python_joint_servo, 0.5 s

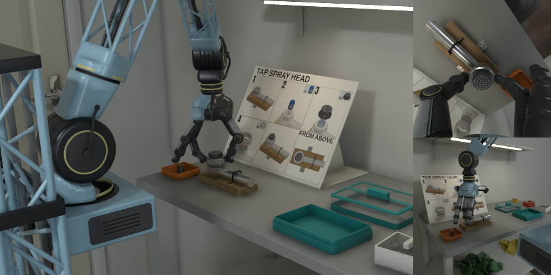R joints 4 25 34 123 -22 39 -91, 539 220 77, 0 0 -100, -72 69 0, 53, tips 0 -40 176, 30 105 171, 0 36 178, -30 105 171. Torso joints 469. Camera -428 -1311 628, 51 82 -27, 84 -54 -5
arm.servo_j([0.074, 0.428, 0.597, 2.140, -0.385, 0.679, -1.594])
arm.gripper.move(0.053)
arm.move_thumb(0.000, -0.040, 0.176)
arm.move_index(0.030, 0.105, 0.171)
arm.move_middle(0.000, 0.036, 0.178)
arm.move_ring(-0.030, 0.105, 0.171)
torso.move(0.469)

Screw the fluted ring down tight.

arm.servo_j([-0.119, 0.390, 0.366, 2.134, -0.229, 0.655, -0.784])
arm.gripper.move(0.038)
arm.move_thumb(0.000, -0.029, 0.174)
arm.move_index(0.030, 0.098, 0.175)
arm.move_middle(0.000, 0.021, 0.175)
arm.move_ring(-0.030, 0.095, 0.176)
